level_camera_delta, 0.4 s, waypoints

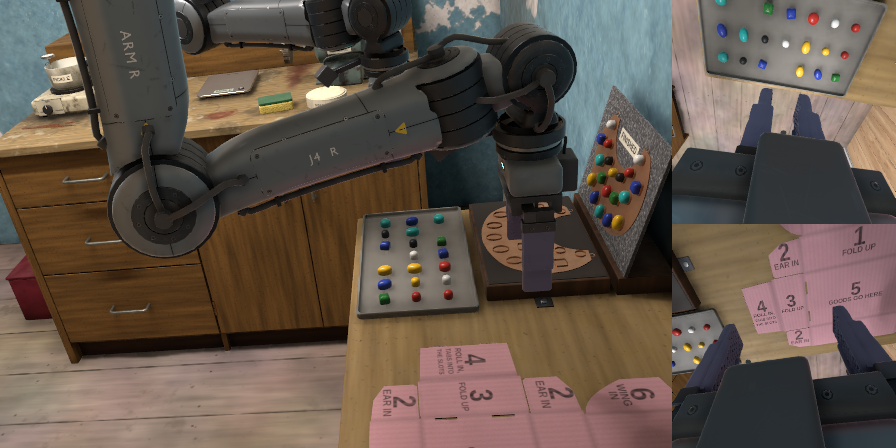R 157 408 630, 0 100 0, -7 0 -100, 94. L 35 408 956, 0 100 0, -7 0 -100, 24. Base. Camera 609, -6 48 88, 99 13 0

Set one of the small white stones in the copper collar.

R500500500 L516647500500500500497
